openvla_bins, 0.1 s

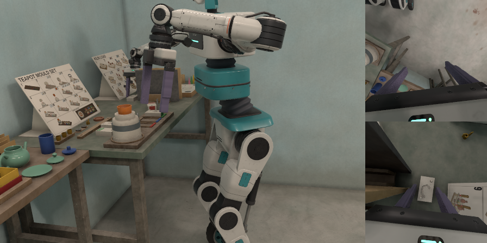R -296 -153 2219, -6 100 -4, -94 -5 34, 64. L -87 -53 1111, -13 97 18, 49 22 -85, 128. Base. Camera 496, -6 -96 -29

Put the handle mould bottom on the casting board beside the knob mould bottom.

128 128 128 128 128 128 48 128 128 128 128 128 128 255 128 128 128
